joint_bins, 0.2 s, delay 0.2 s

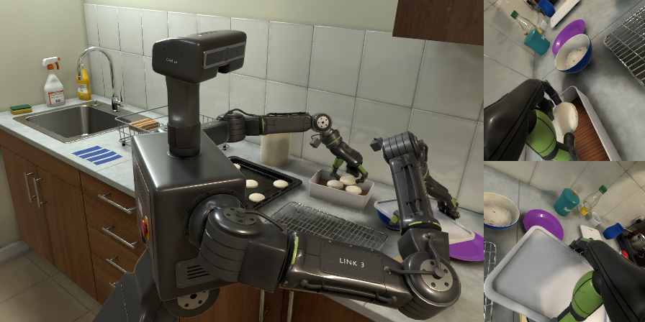R joints 77 29 -56 100 47 -101 56, 558 -123 1073, 1 -1 -100, 100 -5 1, 96, tips 16 -26 115, 22 120 115, 4 120 117, -12 120 114, -28 112 97. L joints 81 44 -76 65 99 -57 -39, 642 259 977, 12 2 -99, -62 78 -6, 33, tips 15 -14 109, 16 -78 108, 6 -45 63, -11 -43 56, -22 -42 51. Torso joints 429. Base. Camera -159 -734 1575, 35 85 -40, 93 -37 3

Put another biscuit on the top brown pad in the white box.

128 128 128 128 128 128 128 255 128 128 128 128 128 128 128 128 128 128 128 128 128 128 128 128 128 128 128 128 128 128 46 128 128 128 128 128 128 128 128 128 128 128 128 128 128 128 128 128 128 128
